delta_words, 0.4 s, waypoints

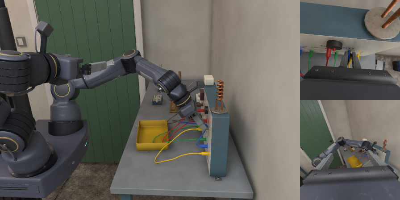R -187 139 681, 42 13 90, 90 12 -43, 110. L 185 456 884, 57 82 -6, -11 0 -99, 13. Base. Camera 625, -2 36 93, 100 5 0

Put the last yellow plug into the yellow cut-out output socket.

R left 1 tipaway 0 L left 2 up 1 near 1 open 15 B500500500
